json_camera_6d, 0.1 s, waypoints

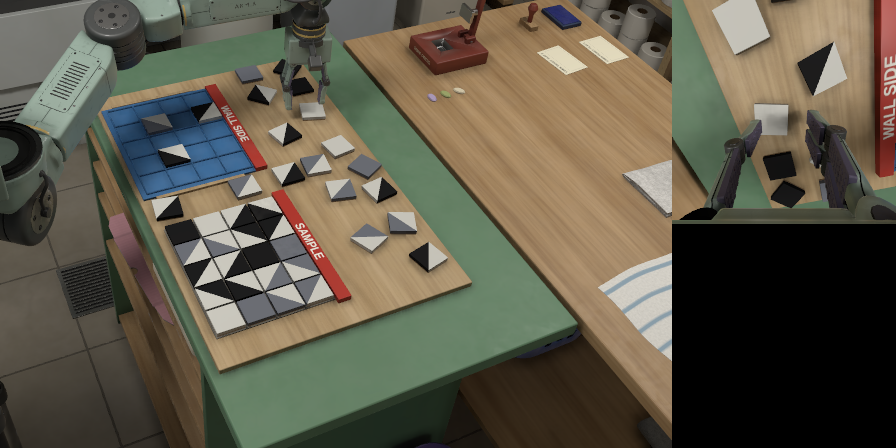R -63 -258 1705, -8 71 70, -98 9 -20, 56. Base. Camera 1081, 8 -71 -70
{"arm": {"position": [-0.063, -0.258, 1.705], "rotation": [0.201, 0.697, -0.688, -0.976, 0.086, -0.199], "gripper": 0.056}, "base": [0.000, 0.000, 0.000]}

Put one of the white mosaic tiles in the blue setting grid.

{"arm": {"position": [-0.047, -0.256, 1.712], "rotation": [0.195, 0.702, -0.684, -0.978, 0.087, -0.189], "gripper": 0.056}, "base": [0.001, 0.001, 0.001]}
